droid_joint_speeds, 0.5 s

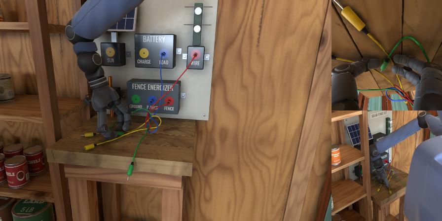R joints 94 3 -117 94 -80 -7 172, 727 51 776, 16 -28 -95, 98 18 12, 28, tips 0 -26 158, 15 25 160, -15 24 161. Torso joints 675. Camera 160 -465 1093, 83 48 -29, 50 -86 2

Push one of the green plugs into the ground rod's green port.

[0.00, -0.01, 0.00, 0.00, 0.00, 0.00, 0.00, 0.93, 0.000, 0.009, 0.000, 0.000, -0.013, 0.000, 0.000, -0.017, -0.001, 0.000]
